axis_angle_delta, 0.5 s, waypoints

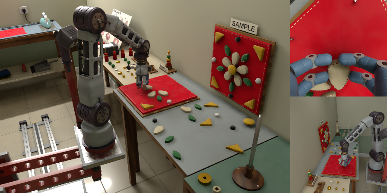R 640 194 43, 0 -1 -100, 49 87 -1, 9, tips 18 -17 127, 18 8 126, -18 25 131, -18 -26 131. Base. Camera 206 -1093 756, 28 82 -50, 93 -35 -5

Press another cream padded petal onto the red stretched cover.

position: 0.0 0.0 -1.2; rotation: 0.63 0.00 -0.78 0.3; gripper: 0.9; thumb: 0.0 -0.1 0.0; index: 0.0 0.0 0.0; middle: 0.0 -1.3 -0.6; ring: 0.0 1.4 -0.6
base: 0.0 0.0 0.0
